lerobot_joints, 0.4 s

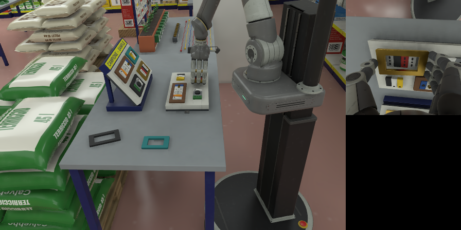R joints 75 21 10 130 -14 28 -143, 233 -390 75, 5 -8 -100, 26 96 -6, 127, tips 0 -79 176, 30 72 178, 0 71 178, -30 72 178. Torso joints 822. Base. Camera 567 1040 773, -10 -83 -55, -98 16 -7
{"j1.pos": 75.2, "j2.pos": 21.5, "j3.pos": 9.5, "j4.pos": 129.6, "j5.pos": -13.6, "j6.pos": 27.8, "j7.pos": -142.6, "grip.pos": 84, "thumb_x.pos": 0.0, "thumb_y.pos": -79.4, "thumb_z.pos": 175.5, "index_x.pos": 30.3, "index_y.pos": 71.5, "index_z.pos": 178.1, "middle_x.pos": 0.0, "middle_y.pos": 71.4, "middle_z.pos": 177.8, "ring_x.pos": -30.3, "ring_y.pos": 71.6, "ring_z.pos": 177.9, "t1.pos": 821.5, "forward.pos": 0.0, "left.pos": 0.0, "turn_left.pos": 0.0}

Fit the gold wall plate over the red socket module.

{"j1.pos": 74.8, "j2.pos": 22.9, "j3.pos": 9.3, "j4.pos": 128.4, "j5.pos": -13.9, "j6.pos": 28.4, "j7.pos": -142.5, "grip.pos": 74, "thumb_x.pos": 0.0, "thumb_y.pos": -59.6, "thumb_z.pos": 178.0, "index_x.pos": 30.3, "index_y.pos": 62.4, "index_z.pos": 179.2, "middle_x.pos": 0.0, "middle_y.pos": 60.0, "middle_z.pos": 178.9, "ring_x.pos": -30.3, "ring_y.pos": 61.2, "ring_z.pos": 179.0, "t1.pos": 821.5, "forward.pos": 0.0, "left.pos": 0.0, "turn_left.pos": 0.0}
